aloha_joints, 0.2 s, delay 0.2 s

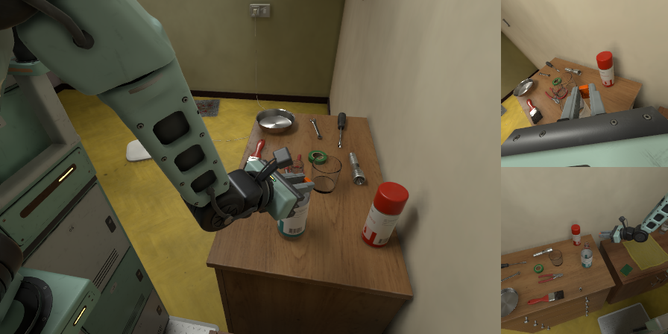R joints -18 28 19 139 -11 -51 0, 623 219 295, 61 68 -41, 71 -69 -10, 18. Torso joints 884. Camera 607 -199 679, -16 75 -64, 98 19 -3
[-0.315, 0.496, 0.335, 2.427, -0.188, -0.883, -0.006, 0.16, 0.884]

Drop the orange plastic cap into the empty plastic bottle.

[-0.433, 0.605, 0.351, 2.351, -0.169, -1.105, -0.153, 0.13, 0.884]
